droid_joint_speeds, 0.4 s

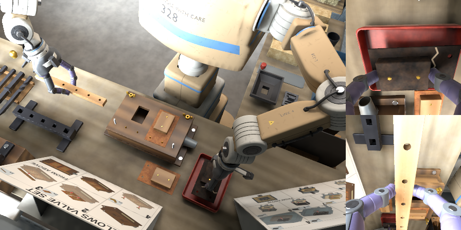R joints 121 32 -124 88 -56 39 -36, 443 -219 202, -5 34 -94, -99 -13 1, 17, tips 0 -16 145, 0 17 146. L joints 106 42 -125 102 -57 9 -23, 399 291 68, 2 -14 -99, 99 14 0, 65, tips 0 42 146, 0 -40 146. Torso joints 497. Base. Camera 735 312 984, -43 -23 -87, -53 85 4

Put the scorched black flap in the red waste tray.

[0.00, 0.00, 0.00, 0.00, 0.00, 0.00, 0.00, 0.98, 0.000, 0.000, 0.000, 0.000, 0.000, 0.000, -0.16, -0.04, -0.02, -0.12, 0.11, -0.07, -0.07, 0.60, 0.000, 0.000, 0.000, 0.000, 0.000, 0.000, 0.000, 0.000, 0.000, 0.000]
